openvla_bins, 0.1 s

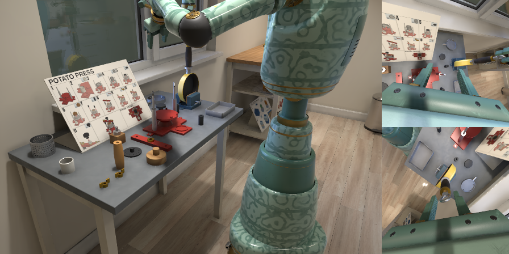R -11 -435 1401, 0 91 42, -95 13 -29, 40. L -136 -344 1162, -18 47 87, 75 -50 43, 60. Base. Camera 1312, 1 -91 -42

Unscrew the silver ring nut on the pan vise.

128 128 128 128 166 145 93 127 124 130 116 121 124 140 128 128 128
